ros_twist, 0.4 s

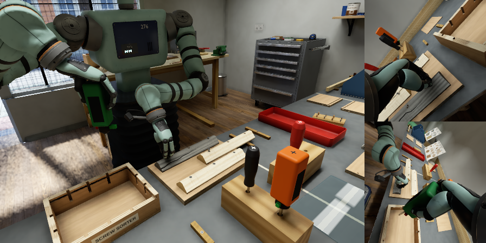R 428 -280 1082, -8 4 -100, 54 84 -1, 36, tips 21 16 104, 17 64 105, 3 64 105. L 417 -109 859, 0 0 -100, -100 -3 -1, 0, tips 13 -36 104, 17 -44 105, 3 -43 105. Base. Camera 933 -387 1251, -75 51 -43, 58 81 -5

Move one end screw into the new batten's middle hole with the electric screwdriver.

right_twist: {linear: {x: 0.000, y: 0.000, z: 0.000}, angular: {x: 0.00, y: 0.00, z: 0.00}}
right_gripper: {position: 0.021}
right_thumb: {thumb_x: 0.003, thumb_y: 0.000, thumb_z: 0.003}
right_index: {index_x: 0.000, index_y: 0.000, index_z: 0.000}
right_middle: {middle_x: 0.000, middle_y: 0.000, middle_z: 0.000}
left_twist: {linear: {x: 0.001, y: 0.000, z: 0.019}, angular: {x: 0.00, y: 0.00, z: 0.00}}
left_gripper: {position: 0.000}
left_thumb: {thumb_x: 0.000, thumb_y: 0.009, thumb_z: 0.002}
left_index: {index_x: -0.001, index_y: -0.005, index_z: 0.001}
left_middle: {middle_x: 0.000, middle_y: 0.000, middle_z: 0.000}
cmd_vel: {linear: {x: 0.000, y: 0.000}, angular: {z: 0.000}}
